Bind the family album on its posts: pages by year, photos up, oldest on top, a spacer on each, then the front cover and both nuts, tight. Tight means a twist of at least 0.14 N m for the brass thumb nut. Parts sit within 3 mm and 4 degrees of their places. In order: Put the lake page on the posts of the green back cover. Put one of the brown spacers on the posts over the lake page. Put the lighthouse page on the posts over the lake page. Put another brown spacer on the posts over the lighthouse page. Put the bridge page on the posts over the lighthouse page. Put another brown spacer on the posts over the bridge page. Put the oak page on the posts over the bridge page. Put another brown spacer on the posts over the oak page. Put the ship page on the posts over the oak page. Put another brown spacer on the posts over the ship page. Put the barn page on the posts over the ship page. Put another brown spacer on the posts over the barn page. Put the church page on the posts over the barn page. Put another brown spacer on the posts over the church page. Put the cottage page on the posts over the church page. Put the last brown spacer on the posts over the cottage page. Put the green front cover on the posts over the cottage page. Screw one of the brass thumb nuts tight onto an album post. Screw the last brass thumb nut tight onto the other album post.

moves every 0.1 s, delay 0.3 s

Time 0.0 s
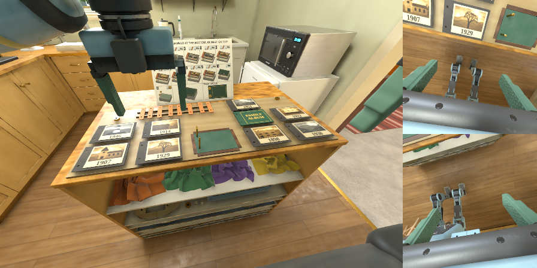C543 R564527287500600501599500515110e623486239 L474539310500600500599500515110e410514280 E491543

hold
R500497500 L500497500e502502502
R500489499e498488496 L500489499e504500504
R500481499501500500500e497479493 L500480499501500500500e505491502
R500475499e497475493 L500474499e504481498
R500475499e497475495 L500474499e503478497
R501477500e497475496 L500477500e503478496
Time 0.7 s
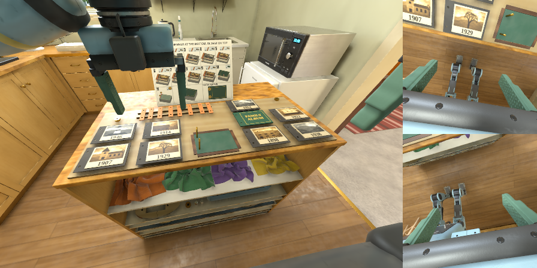C543 R564526288500600502599500515110e622487239 L474538311500600501599500515110e411518282 E491543

R500482501e498476497 L500483501e501481497
R500490502e499479500 L500491502499500500500e500486497
R500498502499500500500 L500499502
R500501501
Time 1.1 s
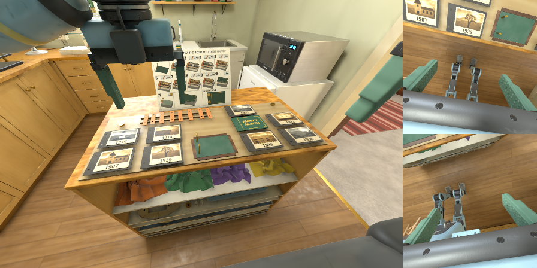C543 R564526291500600501599500515110e620485240 L473538314500600501599500515110e411518284 E491543

hold
hold
hold
B501499500
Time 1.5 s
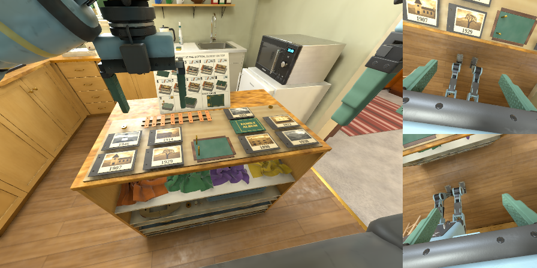C543 R563529293500600500599500515110e620485241 L473541315500600500599500515110e411519285 E491543

L500500500 B507495500
B516488500
B525480501
B533474501
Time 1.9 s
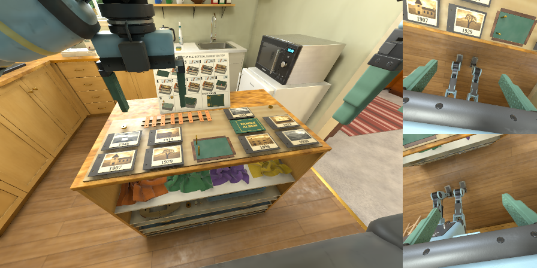C542 R563529293500600501599500515110e620485242 L473540315500600500599500515110e411519285 E491543

B539469501
B542467501
B542467502
B540469502
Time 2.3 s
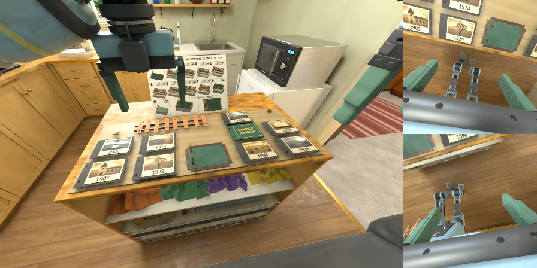C543 R563529293500600501599500515110e618485239 L473541315500600500599500515110e410519282 E491543

B537471501
B531476500
B523482500
B514489501
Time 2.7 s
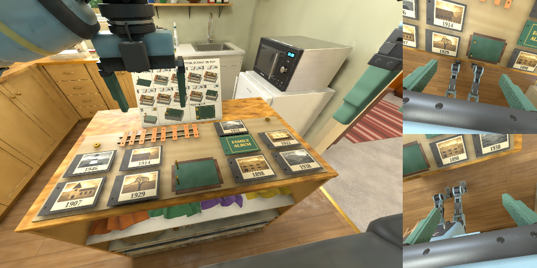C543 R563529293500600500599500515110e618485239 L473541315500600500599500515110e410519282 E491543

hold
hold
hold
hold
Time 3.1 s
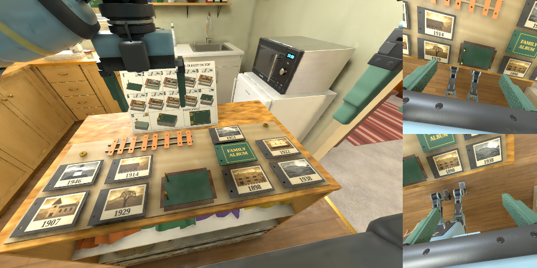C543 R563529293499600500599500515110e620485241 L473541315500600500599500515110e411519284 E491543

hold
hold
hold
hold
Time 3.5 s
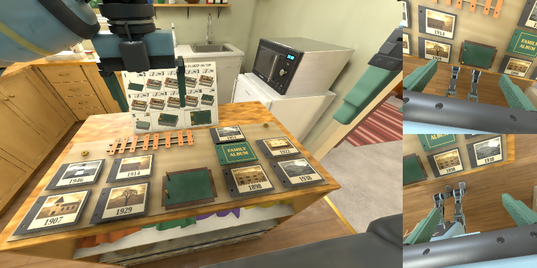C543 R563529293500600501599500515110e620485241 L473541315500600500599500515110e411519284 E491543

hold
hold
L494503498500492500496e491492494
L488505496500484500500e483485488
L481507493500481500500e474484482
